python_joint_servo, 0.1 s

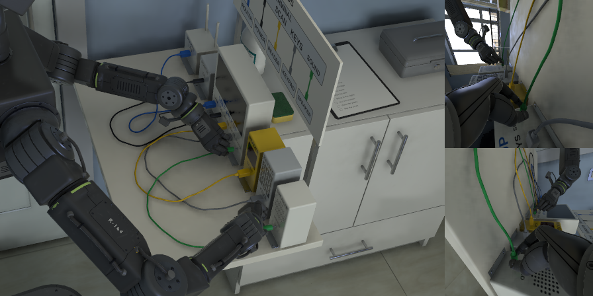R joints 36 58 -62 91 93 -20 -93, 556 -255 898, 68 -6 -74, 9 100 0, 3, tips 14 27 104, 13 48 106, 6 37 56, -8 35 49, -18 34 45. L joints 33 20 -50 81 55 -37 -81, 584 7 897, 70 -9 -71, 13 99 0, 2, tips 13 -28 105, 13 -49 106, 5 -38 55, -8 -35 49, -18 -34 45. Torso joints 826. Base. Camera -112 -1128 2263, 36 60 -72, 89 -44 9
right.servo_j([0.625, 1.009, -1.081, 1.584, 1.615, -0.350, -1.616])
right.gripper.move(0.003)
right.move_thumb(0.014, 0.027, 0.104)
right.move_index(0.013, 0.048, 0.106)
right.move_middle(0.006, 0.037, 0.056)
right.move_ring(-0.008, 0.035, 0.049)
right.move_little(-0.018, 0.034, 0.045)
left.servo_j([0.583, 0.354, -0.866, 1.420, 0.968, -0.653, -1.418])
left.gripper.move(0.002)
left.move_thumb(0.013, -0.028, 0.105)
left.move_index(0.013, -0.049, 0.106)
left.move_middle(0.005, -0.038, 0.055)
left.move_ring(-0.008, -0.035, 0.049)
left.move_little(-0.018, -0.034, 0.045)
torso.move(0.826)
base.move(0.000, 0.000, 0.000)

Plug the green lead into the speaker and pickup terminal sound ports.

right.servo_j([0.627, 1.001, -1.075, 1.568, 1.632, -0.357, -1.636])
right.gripper.move(0.000)
right.move_thumb(0.014, 0.040, 0.100)
right.move_index(0.016, 0.035, 0.101)
left.servo_j([0.592, 0.347, -0.867, 1.402, 0.978, -0.650, -1.429])
left.gripper.move(0.000)
left.move_thumb(0.016, -0.050, 0.095)
left.move_index(0.017, -0.028, 0.096)
left.move_middle(0.005, -0.037, 0.054)
left.move_ring(-0.009, -0.036, 0.048)
left.move_little(-0.018, -0.034, 0.044)
